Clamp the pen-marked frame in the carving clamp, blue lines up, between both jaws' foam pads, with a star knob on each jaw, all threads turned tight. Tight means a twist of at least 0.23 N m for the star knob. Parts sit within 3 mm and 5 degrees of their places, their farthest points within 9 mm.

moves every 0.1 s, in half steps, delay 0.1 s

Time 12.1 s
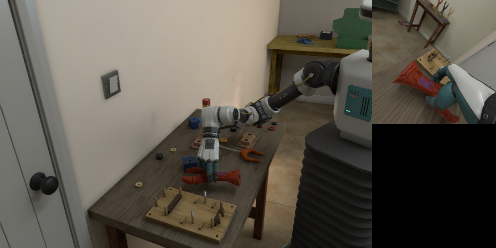C526 R520667491503600493479493403038t516520624i523571625m506574625r490542557l478541552e578643570

R502454499e505460494
R503456498e505462494
R503458500e504460495
R503464500e507462495
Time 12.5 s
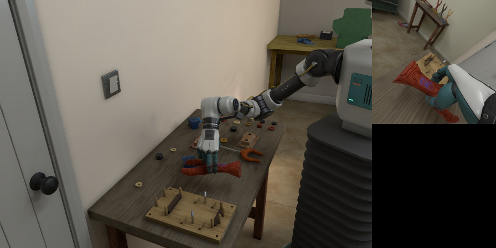C526 R520658491503600493479494403038t516520624i523571625m506574625r490542556l478542551e579635569

R504476499e510470493
hold
hold
R502498499
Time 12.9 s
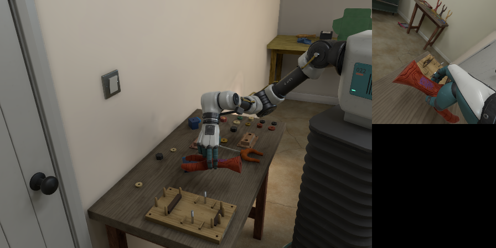C526 R520656491503600493479494402038t516520624i523571625m506574625r490542556l478542551e580632567

hold
hold
R494494485500502500500
R485494469501506502500
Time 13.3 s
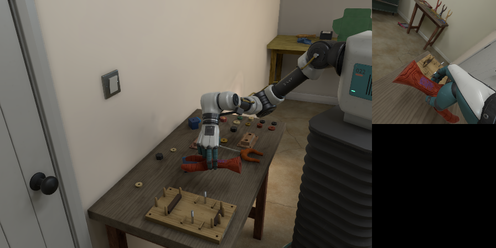C526 R520656490503600493478494403038t516520624i523571625m506574625r490542556l478542551e580633565

R474494453501510502500
R465494441504512502500
R458496427504514502500
R452496416502516503500
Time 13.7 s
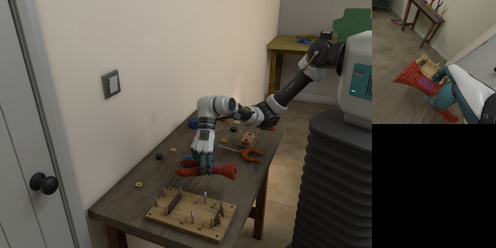C526 R512656479502600494470495405038t516520624i523571625m506574625r490542556l478542551e579640543

R450494413502518503500
R452494416502518503500
R461500427502514503500t503542483r500501500
R468508442502512503500
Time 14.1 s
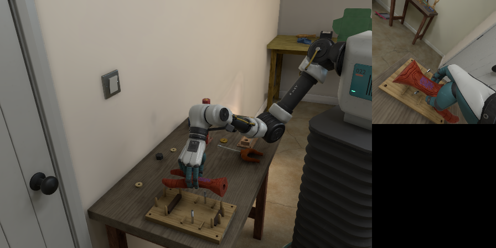C526 R502657462500600496460496409038t516520624i523571625m506574625r490542556l478542551e576637518

R479514463
R490516483501504502500
R498510497
hold
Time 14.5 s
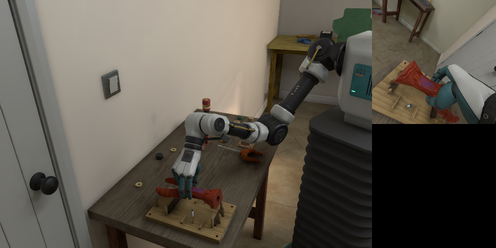C526 R498660457500600497456497410038t515520624i523571625m507574625r490543556l478542551e576635513

hold
hold
R502496499
hold
hold
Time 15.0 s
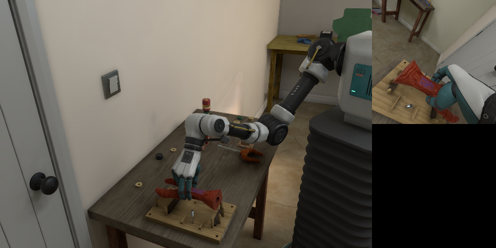C526 R498661457500600497456497410038t515520624i523571625m506574625r490543556l478542551e576635513

R504494499500500503500
R504496499501500504500
R504498499502500503500
R503500498502500503500
